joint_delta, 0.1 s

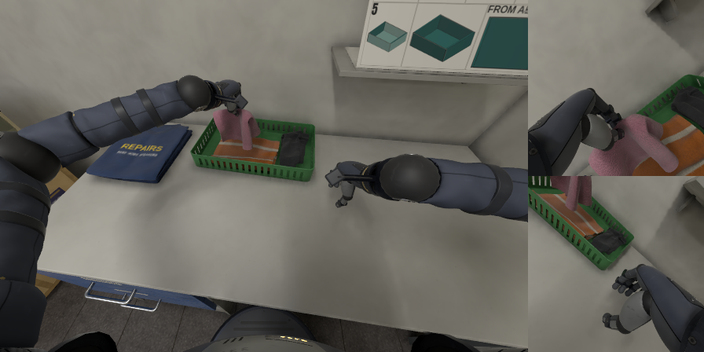R joints 89 65 -91 142 50 -78 82, 427 -193 512, 3 5 -100, 100 0 3, 47, tips 15 15 124, 21 78 125, 4 78 125, -12 79 122, -28 80 109. L joints 88 36 -85 92 41 -48 55, 703 84 600, 42 -14 -90, -85 29 -44, 3, tips 12 -32 124, 21 -49 125, 4 -51 127, -13 -49 123, -27 -49 110. Torso joints 630. Base. Head 0 49. Camera 128 0 921, 66 0 -75, 0 -100 0

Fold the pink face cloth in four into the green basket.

R497500498500495502502499t500500500i500500501m500499500r500499500l500499501 L471462509452412506554497t508460481i498523488m501514492r500502499l500499500 T502 B500500500
